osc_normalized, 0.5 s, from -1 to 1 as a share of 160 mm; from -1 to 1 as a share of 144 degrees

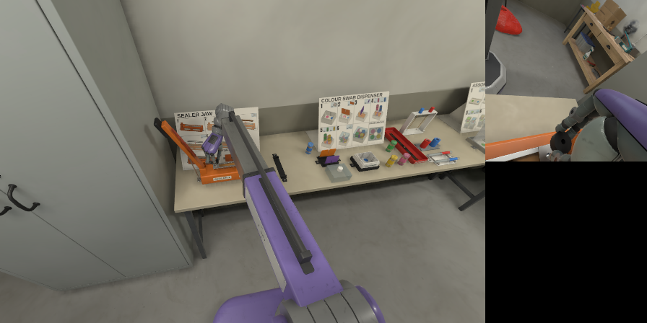R 730 164 137, 1 1 -100, -73 68 0, 21, tips 15 28 122, 24 63 123, 7 64 122, -8 28 65, -16 31 57. Base. Head -10 47. Camera 35 158 867, 67 -12 -73, -17 -98 0

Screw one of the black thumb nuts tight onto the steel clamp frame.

[0.040, 0.003, 0.001, 0.001, 0.001, 0.051, 0.88, 0.000, 0.000, 0.000, 0.000, 0.000, 0.000, 0.000, 0.000, 0.000, 0.000, 0.000, 0.000, 0.000, 0.000, 0.000, 0.000, 0.000, 0.000, 0.000, 0.000]
